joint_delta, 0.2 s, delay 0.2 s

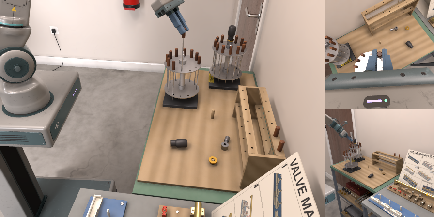R joints -37 15 -8 105 -45 47 87, 581 157 335, 55 -32 -77, -50 -86 0, 11. Torso joints 541. Camera 554 -733 691, -4 79 -61, 100 5 0

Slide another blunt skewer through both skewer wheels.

R482556476558430417611489
